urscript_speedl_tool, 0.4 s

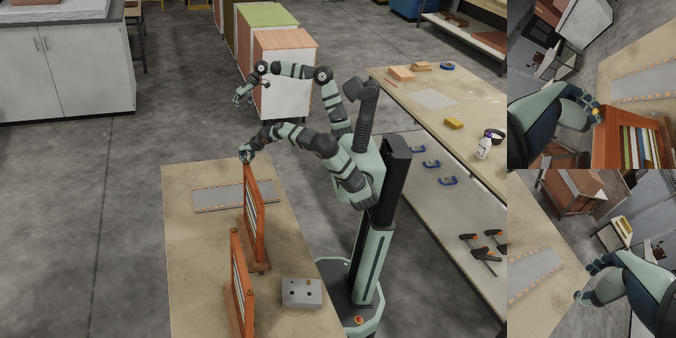R -35 946 1756, 0 100 0, -94 0 -35, 41, tips 12 12 104, 20 66 105, 5 66 105, -8 34 55. L -12 1039 1419, -5 100 -3, 79 2 -61, 7, tips 10 -29 103, 18 -50 105, 1 -48 105, -9 -36 47. Base. Camera 1422, 1 61 79, 100 -2 0

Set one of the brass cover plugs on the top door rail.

speedl(in_tool([0.000, 0.000, 0.000, 0.00, 0.00, 0.00]), a=5) # right
rq_move(126) # right
set_thumb([0.000, 0.000, 0.000]) # right
set_index([0.000, 0.000, 0.000]) # right
set_middle([0.000, 0.000, 0.000]) # right
set_ring([0.000, 0.000, 0.000]) # right
speedl(in_tool([-0.001, 0.000, -0.016, 0.02, 0.00, 0.00]), a=5) # left
rq_move(255) # left
set_thumb([-0.004, 0.023, 0.014]) # left
set_index([0.004, -0.013, 0.007]) # left
set_middle([0.000, -0.008, 0.005]) # left
set_ring([0.000, 0.000, 0.000]) # left
set_base([0.000, 0.000, 0.000])
